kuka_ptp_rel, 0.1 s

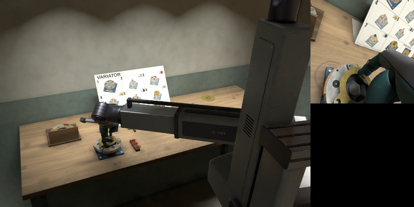R joints -60 86 196 -36 -78 83, 497 569 923, -1 2 -100, 95 -31 -1, 58, tips 15 11 123, 23 78 124, 7 90 123, -8 29 65, -17 31 57. Torso joints 677. Base. Camera -611 586 1674, 87 -19 -46, -21 -98 2

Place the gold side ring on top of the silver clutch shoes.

PTP_REL {A1 0.00, A2 -0.16, A3 0.9, A4 -0.02, A5 -0.01, A6 0.12}
GRIP(43.3)
